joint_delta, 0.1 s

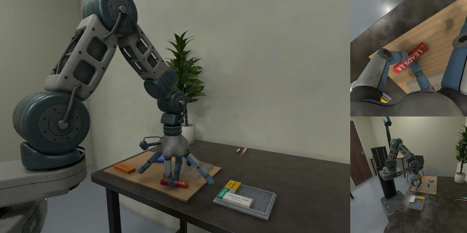R joints -2 -23 25 120 0 35 -23, 530 148 29, 0 0 -100, 66 75 0, 14, tips 0 -15 159, 124 0 138, 0 18 159, -124 0 138. Torso joints 522. Camera 313 -456 355, 35 92 -17, 93 -36 -2

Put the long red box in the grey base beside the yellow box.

R500500498500500502500486t500505496i494500505m500490494r504500503
